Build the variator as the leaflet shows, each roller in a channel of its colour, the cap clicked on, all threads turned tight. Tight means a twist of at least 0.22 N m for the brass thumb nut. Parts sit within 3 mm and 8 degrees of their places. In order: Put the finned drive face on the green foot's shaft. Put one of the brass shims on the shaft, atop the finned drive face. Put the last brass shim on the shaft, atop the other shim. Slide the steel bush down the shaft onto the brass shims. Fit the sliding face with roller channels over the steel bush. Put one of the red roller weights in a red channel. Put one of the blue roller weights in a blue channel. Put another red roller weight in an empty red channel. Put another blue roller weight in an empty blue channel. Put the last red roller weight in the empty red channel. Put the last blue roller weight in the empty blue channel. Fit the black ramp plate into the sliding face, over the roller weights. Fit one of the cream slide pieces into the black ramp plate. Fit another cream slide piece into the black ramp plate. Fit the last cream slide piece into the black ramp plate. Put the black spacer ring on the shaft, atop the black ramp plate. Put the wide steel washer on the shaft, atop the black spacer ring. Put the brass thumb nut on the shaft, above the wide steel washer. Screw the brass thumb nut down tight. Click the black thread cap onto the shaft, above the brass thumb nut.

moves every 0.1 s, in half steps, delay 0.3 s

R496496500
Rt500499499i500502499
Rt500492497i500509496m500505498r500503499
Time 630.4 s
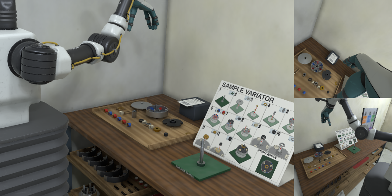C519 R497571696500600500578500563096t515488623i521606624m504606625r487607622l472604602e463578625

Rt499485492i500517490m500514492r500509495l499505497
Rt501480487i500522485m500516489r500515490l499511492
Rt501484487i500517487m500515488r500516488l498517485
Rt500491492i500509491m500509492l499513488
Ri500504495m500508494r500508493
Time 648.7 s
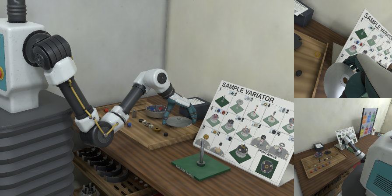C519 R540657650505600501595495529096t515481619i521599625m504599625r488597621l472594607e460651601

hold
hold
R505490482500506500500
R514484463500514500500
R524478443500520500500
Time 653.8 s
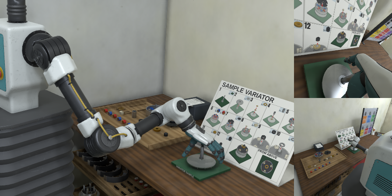C519 R561677610505600499597495478096t514476617i521611622m504616620r487615617l472609599e468645571

Rt502500500l500500501
Rt502500500
Rt501500500
R498480500t498500500
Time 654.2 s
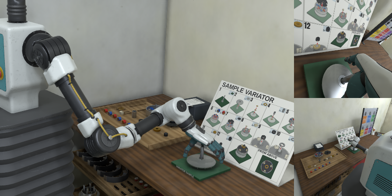C519 R561677610505600499597495478096t516478617i521613621m504615620r487616616l472613596e468645571

R498450500
R498412502l500501499
R498380502
R498372502
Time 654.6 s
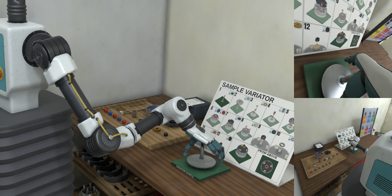C519 R561675610505600499597495478096t516478618i521613621m504615620r487616616l472612597e468644570

R498388502
R496424502
R498462500
hold
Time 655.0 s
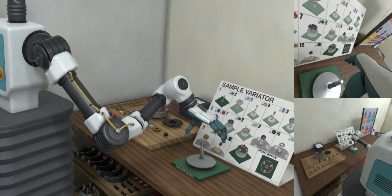C519 R560654610505600499597495478096t515478618i521614621m504615620r487616616l472613596e475638567

hold
hold
Ri500503498
Rt500501501i499500499m500493501r500498501
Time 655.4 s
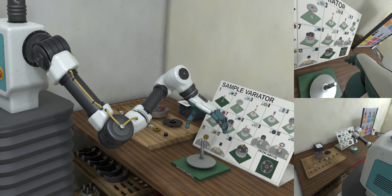C519 R560647610505600499597495478096t515478618i521614621m504615620r487616616l472613596e479634567

Rt500504503i497497501m500467499r500478504l501491506
Rt501507504i496495502m501442481r501440490l503460511
Rt501508504i496496501m502442460r502433465l506432491
Rm502465462r502454449l506439462
Rm501488478r501484465l502468458
Rr501497486
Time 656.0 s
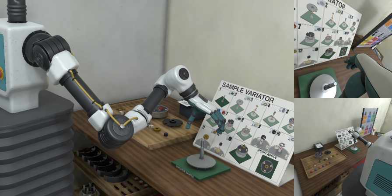C519 R560647610505600499597495478096t515482620i518608623m504579617r488586619l473598604e479634567

Rm500499494r501500494l502500492
Rr500501496l500501496
Rr500500498l500501497
Rr500500499l500501498
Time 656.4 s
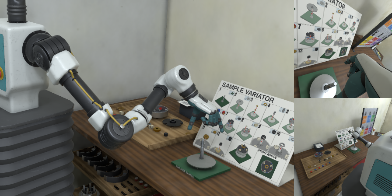C519 R560647610505600499597495478072t516488623i515606623m506544579r490540571l478537565e479634567

hold
Rr500500499
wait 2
R496494526500492500500t500505501i500496501
R494492554500484500500t500516501i500482498
R492490588500472500500t500516500i500482497
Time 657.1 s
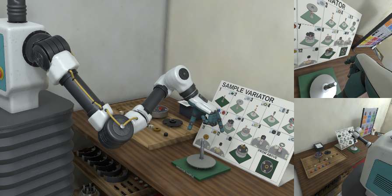C519 R560647610505600499597495478072t516488623i515606623m506544574r490540566l478539560e479634567

R491488610500464500500t500513495i500484489
R490486624500460500500t500511489i501487485
R490486626500458500500t500511484i501489488
R490486626500458500500t500510487i500497494
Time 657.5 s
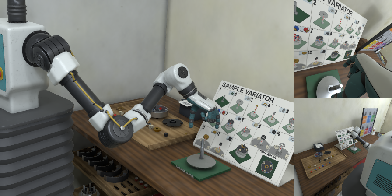C519 R560646619505600500599495488050t516501624i515589622m506544574r490540566l478539560e479638577

R490486624500458500500t500504493i500498499
R490486624500460500500t500503498
R488488623500460500500
R488494619500460500500t500505499i500496499m500500498r500500498l500501498
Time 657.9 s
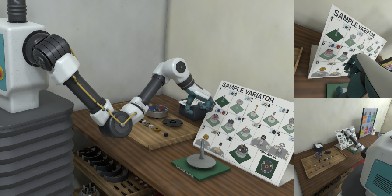C519 R558644643504600501599496516028t516516609i516575608m506544574r490540566l478539560e477641600

R489510611500462500500t500501500i500498500m500500499r500500499l500500499
R492548590500470500500i500501500m500500501r500500501
R494590564500478500500m500500501r500500501l501500501
R496620536502488500500
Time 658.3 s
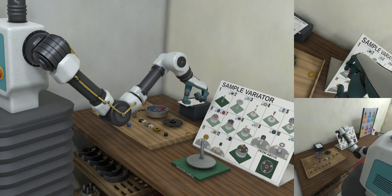C519 R556643668503600501591497542024t516519607i516573607m506544574r490540566l478539559e475636620

R495628514502494500500
R496612502
R496582498
R498546498
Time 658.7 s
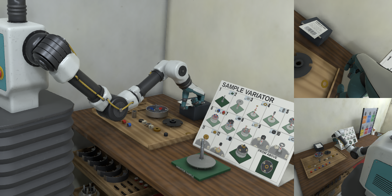C519 R555661682502600501582498557024t516519607i516574608m506544574r490540566l479539560e470637626

hold
hold
hold
hold
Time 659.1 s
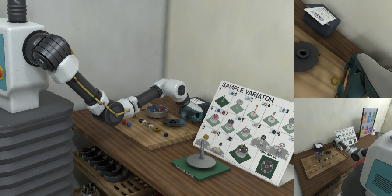C519 R555676682502600501582498558024t516519607i516574608m506544574r490540566l479539560e468639624

hold
hold
R498496498
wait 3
R496518500
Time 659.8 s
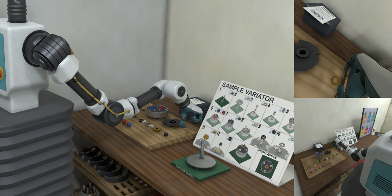C519 R555676682502600502582497558024t516519607i516574608m506544574r490540566l479539560e468639624

R496540498
R494552498
R496546500
R496528500
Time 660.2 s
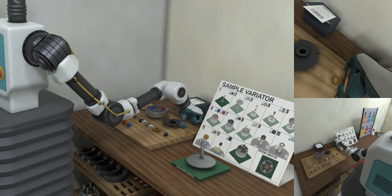C519 R555679682502600502582497558024t516519607i516574608m506544574r490540566l479539560e468639624

R498508500
hold
hold
hold
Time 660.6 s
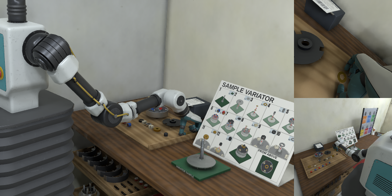C519 R555686682502600502582497558024t516520606i516574608m506544574r490540566l479539560e467640624

Rt501504500i500495500
hold
Ri501495500
Ri501495501
Rt501503501
Ri500495500
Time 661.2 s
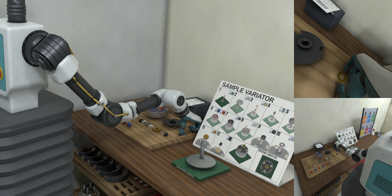C519 R555686682502600502582497558021t516521606i517571607m506544574r490540566l479539560e468640624

Rt500503501i500495500
Rt500504500i500495500
Rt500500501i500499500
Rt500502499i500497498m500500499r500500499l500500499
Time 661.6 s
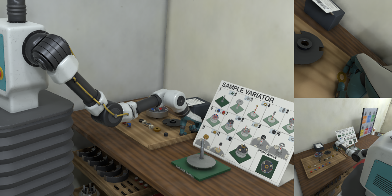C519 R555686682502600502582497558015t517524606i518565608m506544574r490540566l479539560e468640624

Rt501503499i501496498m500500497r500500497l500500497
Rt501504499i501495498
R496498500m500500497r500500497l501500497
R496492502t500503499m500500497r500500497
R498484502m500500497l501501498
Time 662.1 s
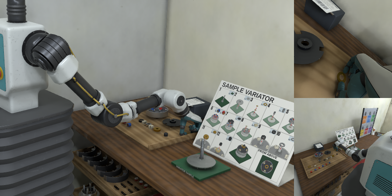C519 R555686682502600502582497558014t517525606i517565608m506544573r490540565l479539558e468640624

R498476500m500500497r500500497l500500498
R498476500
Ri501495498m500500497r500501498l500501498
Rt499501498i500496498m500501499l500501499
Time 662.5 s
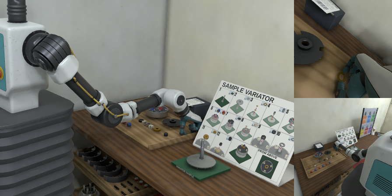C519 R555685682502600502582498558013t518526607i518565608m506544568r490540561l479540555e468640623

Rr500501500l500501500
Ri501496498m500500502l500500501
R496492500r500500501
R494472498
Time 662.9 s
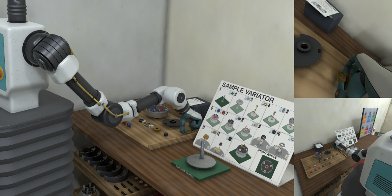C519 R555683682502600502582497558013t518526607i517565608m506544566r490541559l479540553e468640623

R489450491498502498500
R470434474497506492500
R451432453493512487500
R451446429493522489500
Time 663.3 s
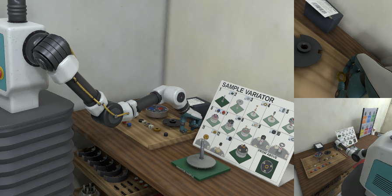C519 R555681682502600502582497558014t517526606i518565608m506544568r490541560l478540554e467640623

R470460410496532494500
R495476397500542498500t500502499i501495498
R515484395502546502500m500500499
R527490394504548504500t500503499i501494498r499501499
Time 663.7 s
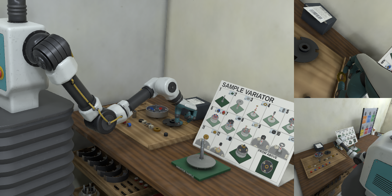C519 R548669673509600498586493551014t517526606i518565608m506544568r490541560l478540554e461646619

R533488394506548506500m500500498l500500499
R531482396506546504500r500501498
R527474398506546504500m500501498l500501499
R523462397504544502500
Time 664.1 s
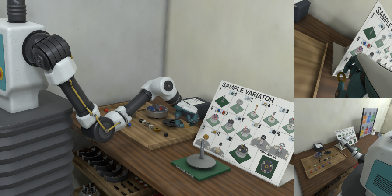C519 R550666653508600497597493524014t517526607i518565608m506544567r490541559l478540554e462650606

R519450399504542502500
R510436402502538502500
R504428406500534502500
R501436418498530502500
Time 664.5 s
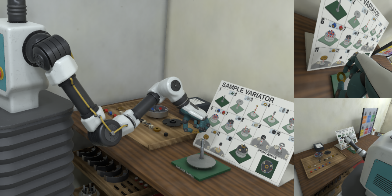C519 R556662633504600500600496492014t517526607i518565609m506545565r490542558l478541553e469647592

R501456430498524502500
R499492456498516502500
R497518478
R496522494
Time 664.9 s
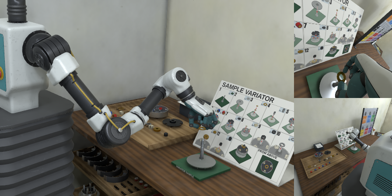C519 R559649612503600500594497466014t517526607i518565609m506545565r490542558l478541553e478638574

R498508500500502500500
hold
hold
hold
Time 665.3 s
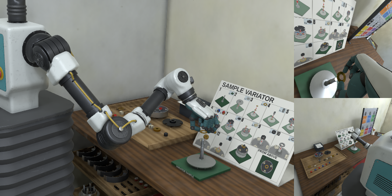C519 R558651608502600499592498462014t517526607i518565609m506545565r490542558l478541553e477638571

hold
hold
R498496504
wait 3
R498514500
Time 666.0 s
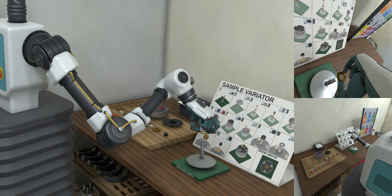C519 R559652608502600499592498461014t517526607i518565609m506545565r490542558l478541553e477638572

R498532500
R498538502
R498530502
R498526502
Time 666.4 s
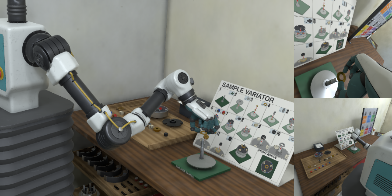C519 R559654608502600499592498461014t517526607i518565609m506545565r490542558l478541553e477638572

R498526500500500498500
R498526500504500496500
R498524500510498495500
R496524498521498491500
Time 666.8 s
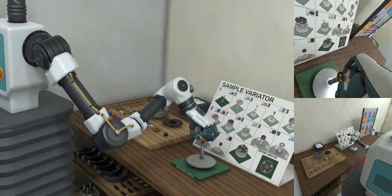C519 R559660608502600499592498461014t517526607i518565609m506545565r490542558l478541553e474640572

R496524496529500486500
R496526496533500484500
R496526498533500486500
R496530500527500490500
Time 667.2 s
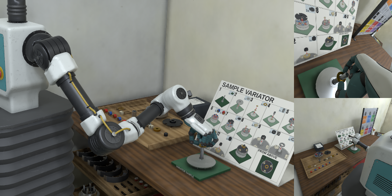C519 R559666608507599508592497461014t517526607i518565609m506545565r490542558l478541553e472641567

R498532502521500491500
R498532502514500493500
R498528500510498495500
R498518500
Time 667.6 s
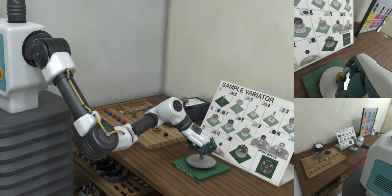C519 R559672608515595528592497461014t517526607i518565609m506545565r490542558l478541553e468636553

hold
hold
hold
Rt499501499i500497499
